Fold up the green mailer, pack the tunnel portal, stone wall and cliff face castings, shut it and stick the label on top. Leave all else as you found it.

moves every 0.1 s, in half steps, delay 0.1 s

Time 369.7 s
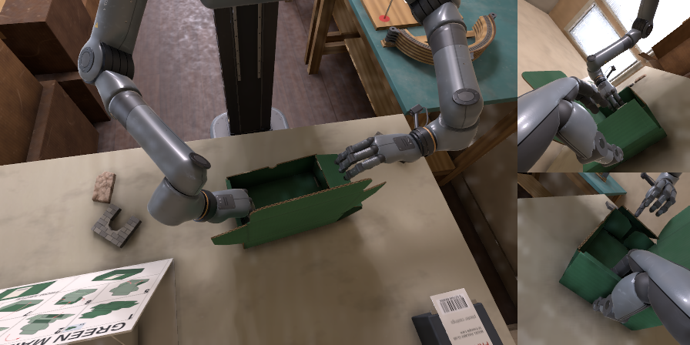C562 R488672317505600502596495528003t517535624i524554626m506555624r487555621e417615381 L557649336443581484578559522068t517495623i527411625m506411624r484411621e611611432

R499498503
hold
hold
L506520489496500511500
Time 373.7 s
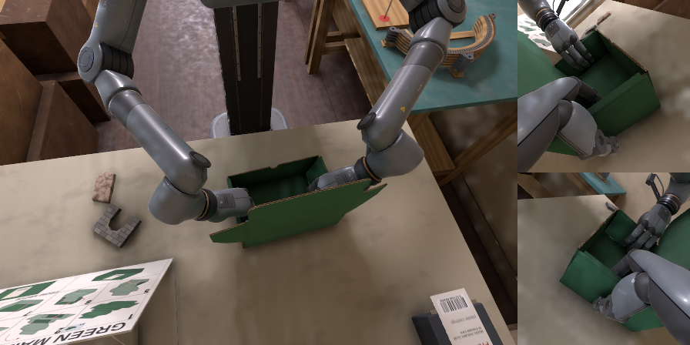C562 R488671317505600502596495528003t517535624i524554626m506555624r487555620e417615381 L544670326498600500596502527035t517480623i526429624m506428624r485426621e602604410

L503502503498500505500t500495500i500505500m500505500
L503500501t500493499i499507499m500506499
Lt500492499i499507499m500506499r500501500
Lt500492499i499507499m500506499r500501500
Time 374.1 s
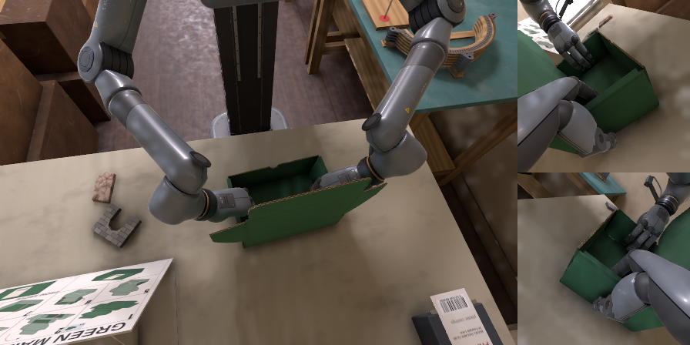C562 R489671317505600502596495528003t517535624i524554625m506555624r487555620e417615381 L545670326495600499596505527023t517474623i525434624m506434624r485427621e603605411

Lt500493498i499507498m500505499r500501500
Lt500493498i499507498m500505499r500501500
Lt501492498i499506498m500505499r500502500
Lt501492498i500505499
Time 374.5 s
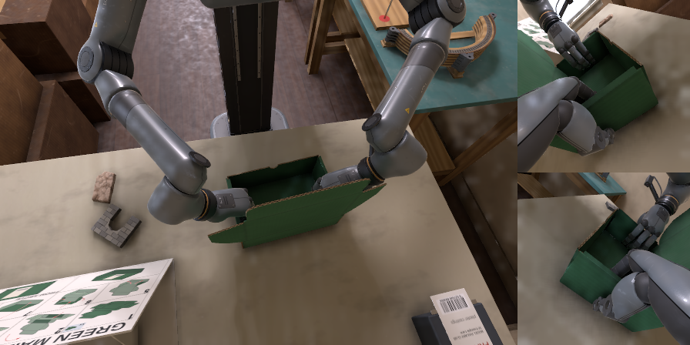C562 R488671317505600502596495528003t517535624i524554625m506555624r487555620e417615381 L545670326496600499596505527011t517468621i525441623m506440623r485428621e603605411

Lt501491498i500505499m500503499r500502500
Lt501490497i500505499m500503499r500502500
Rt504535483r500497499 Lt501489497i500506499m500504500
Lt501488496m500504499r500502500
Lt502486496i499507498m500505499r500502500
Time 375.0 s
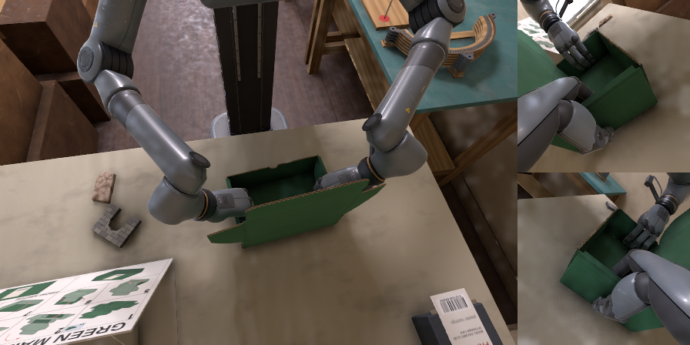C562 R488671317505600502596495528003t517535624i524554625m506555624r487555620e417615381 L545670326496600499596505527005t517465622i524444623m506443623r485431621e603605411

Lt502485495i499508497m500505498r500502500
Lt502483494i499509497m500506498r500502500
Lt502482494i499510497m500507498r500503499
Lt502481493i499510496
Lt503479492i499511496m500508497r500502500
Rt503527489i498481491m500494497r500498499 Lt503477491i499512495m500509496
Rt501510497i499493498m500498499r500499500 Lt503476490i499513495r500502500
Rt500499500i500501500m500501500r500501500
Rt500499500i500501500 Lt504474489i499514494m500509495r500503499
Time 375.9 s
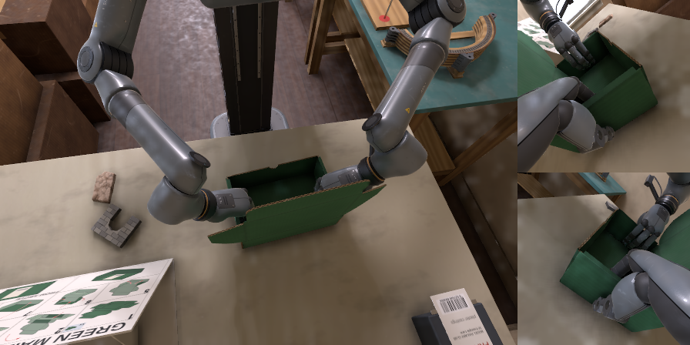C562 R488671317505600502596495528004t517534624i524554626m506555624r487555621e417615381 L545670326495600499596505527004t517465622i524445624m506445624r486437620e603605411

Rt500499500i500502500m500502500r500502500
Rt500499499i500503500m500503500r500503500 Lt504473488m500510495
Rt500497499i501507499m500506500r499506500 Lt504472487i499515493m500511495r500501500
Rt500492499i501512499m500511500r499509500
